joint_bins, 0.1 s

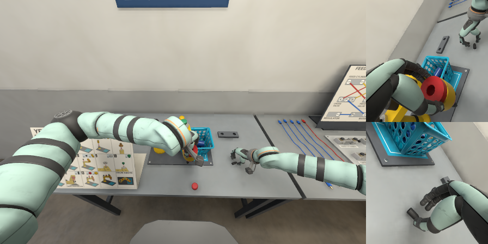R joints 46 72 -74 109 45 -37 60, 446 -272 33, 0 0 -100, 92 40 0, 24, tips 12 21 104, 20 58 106, 5 58 105. L joints 78 36 -67 127 82 -107 111, 375 -20 236, 0 1 -100, -89 45 1, 46, tips 13 -10 104, 20 -69 105, 6 -69 105. Torso joints 300. Base. Head 2 40. Camera 114 1 633, 72 2 -70, 3 -100 0

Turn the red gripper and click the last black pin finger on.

125 125 129 125 124 127 132 76 128 128 128 128 127 128 128 128 128 128 128 128 128 128 128 128 97 128 128 128 128 128 128 128 128 128 128 128 128 128 128 128
